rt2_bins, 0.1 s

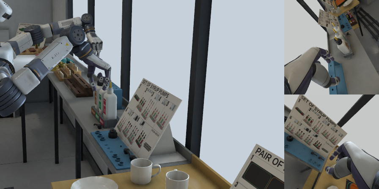R 420 -423 313, 0 0 -100, 100 0 0, 11, tips 15 28 124, 15 65 125, 7 43 74, -10 40 66, -22 39 59. L 601 386 302, 0 0 -100, -24 97 0, 52, tips 15 -13 124, 23 -81 126, 6 -81 125, -10 -40 66, -21 -39 59. Base. Camera 36 -1804 659, 36 90 -25, 93 -37 4

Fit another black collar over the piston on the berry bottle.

0 128 128 128 128 128 128 224 128 128 128 128 128 128 128 128 128 128 128 128 128 128 128 128 128 128 128 128 128 116 128 128 128 128 128 128 128 128 128 128 128 128 128 128 128 129 147 128
